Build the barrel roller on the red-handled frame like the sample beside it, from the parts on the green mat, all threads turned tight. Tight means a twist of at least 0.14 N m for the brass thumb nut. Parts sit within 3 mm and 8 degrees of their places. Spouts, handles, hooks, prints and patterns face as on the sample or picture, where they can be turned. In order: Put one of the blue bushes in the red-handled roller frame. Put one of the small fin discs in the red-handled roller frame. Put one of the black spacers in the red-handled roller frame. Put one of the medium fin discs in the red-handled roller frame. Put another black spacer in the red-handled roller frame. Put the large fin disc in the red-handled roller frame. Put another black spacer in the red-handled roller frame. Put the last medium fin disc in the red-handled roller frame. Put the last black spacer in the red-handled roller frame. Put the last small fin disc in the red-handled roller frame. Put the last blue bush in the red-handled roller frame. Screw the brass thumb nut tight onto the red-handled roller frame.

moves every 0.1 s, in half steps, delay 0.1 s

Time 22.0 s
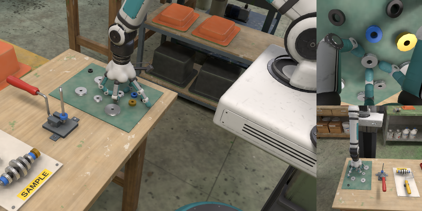C540 R485677468500600500429500430036t500475633i613464629m515521633r485521633l387463629e528525443

R504500500500502500500t500504500m497496500r503496500
Rt500504500m497496500r503496500
R504500500500502500500t500504500m497496500r503496500
Rt500500499m500499500r500499500
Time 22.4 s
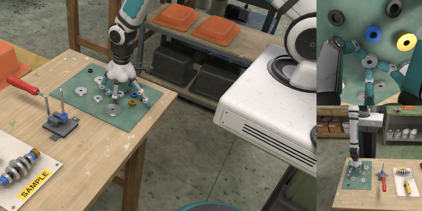C540 R485677468500600500428500430027t500479633i613464629m513518633r488517633l387463629e528525443

R502498499500502500500t500502498i498500502m499498498r501498498l501500501
R502490499t500504497i496501504m498497497r502497497l503501503
R503472501t500505497i494502505m497496497r503496497l506502505
R502444499i494502505l506502505
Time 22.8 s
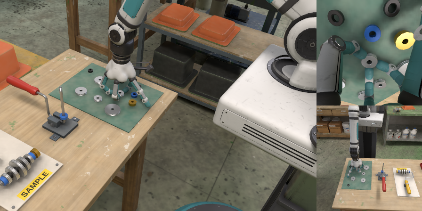C540 R485676468500600500427500431025t500479632i610464631m512517632r488517632l389464630e528525443

R497422495t500505497i494502505l506502505
R491406484i494502505l506502505
R483400477i494502504l506502504
R473402466i494502504l506502504
